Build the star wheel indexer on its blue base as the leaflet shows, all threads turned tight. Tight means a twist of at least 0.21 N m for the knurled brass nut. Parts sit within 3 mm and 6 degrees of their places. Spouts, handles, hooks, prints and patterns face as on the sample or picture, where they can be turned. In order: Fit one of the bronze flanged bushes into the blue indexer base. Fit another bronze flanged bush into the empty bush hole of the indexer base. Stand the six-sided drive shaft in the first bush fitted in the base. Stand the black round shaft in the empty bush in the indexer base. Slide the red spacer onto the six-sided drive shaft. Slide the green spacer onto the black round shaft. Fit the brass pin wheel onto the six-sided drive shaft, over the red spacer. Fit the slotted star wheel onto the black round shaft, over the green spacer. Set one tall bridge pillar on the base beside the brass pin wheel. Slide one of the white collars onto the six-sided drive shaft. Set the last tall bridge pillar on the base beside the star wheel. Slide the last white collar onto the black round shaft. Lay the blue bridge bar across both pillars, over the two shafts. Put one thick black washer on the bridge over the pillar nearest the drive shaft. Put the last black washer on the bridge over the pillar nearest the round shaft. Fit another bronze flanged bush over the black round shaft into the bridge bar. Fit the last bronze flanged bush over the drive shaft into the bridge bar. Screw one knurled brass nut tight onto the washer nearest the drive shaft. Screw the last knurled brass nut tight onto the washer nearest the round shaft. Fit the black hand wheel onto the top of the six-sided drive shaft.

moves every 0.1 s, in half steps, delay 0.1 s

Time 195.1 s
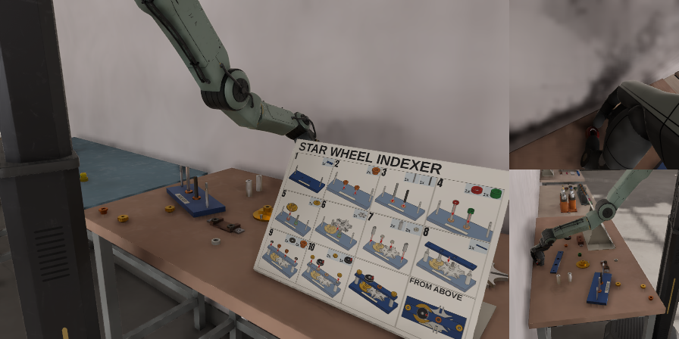C516 R563610562500600500598500482007t522537629i524573631m508553579r487550571e482519502

hold
hold
R497492501
R491480499
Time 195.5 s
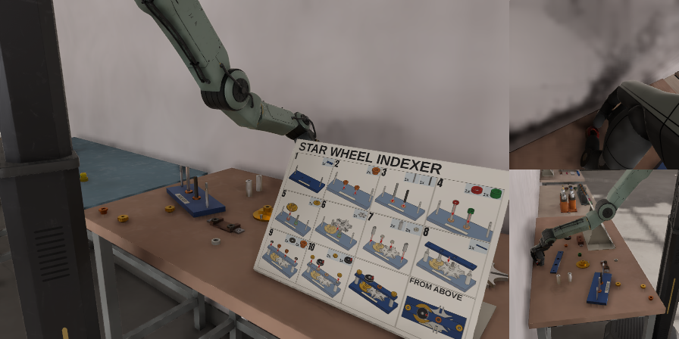C516 R563610562500600500598500482007t523537629i524573631m508554577r487551568e482519502

R472472498500496500500
R451472499500494500500
R432470498500492500500
R417468498500490500500
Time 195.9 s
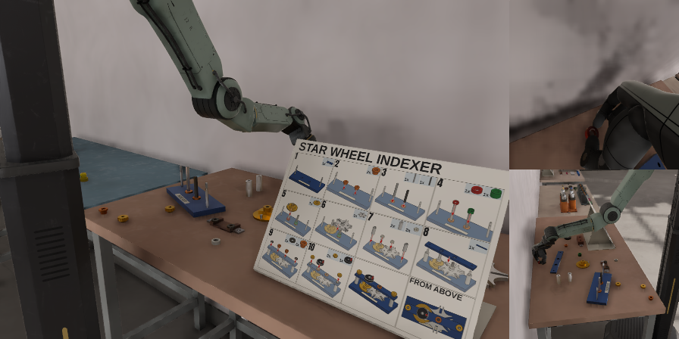C516 R557605562500600500599500484007t523537629i524573631m508554577r487551568e475525496

R407470499500490500500m500501499r500501499
R400470499499490502500
R396472498499488502500
R396472498499488502500
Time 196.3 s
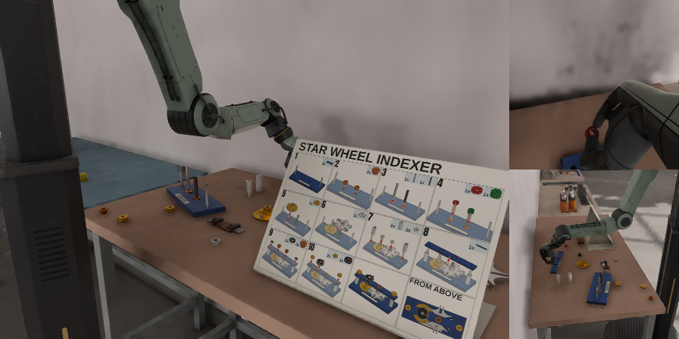C516 R537598561500600500600500491008t523537629i524573631m508554576r487552567e462533486

R397474497499490502500
R396474498499490502500
R396476498499488502500
R396476498499488502500
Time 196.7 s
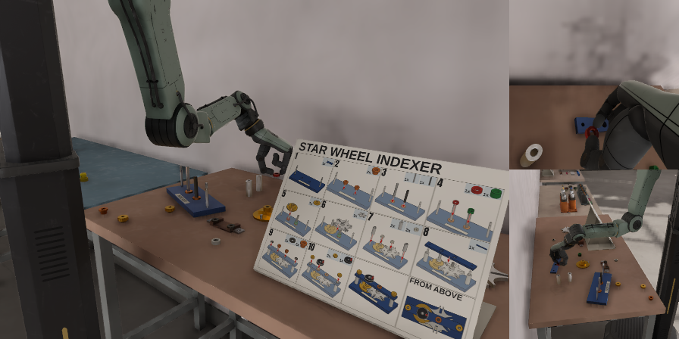C516 R514592561501600500600499500008t523537629i524573631m508555576r487552567e451537477

R396476498501488503500
R395476500501488503500
R395478500499490502500
R394480497499490502500
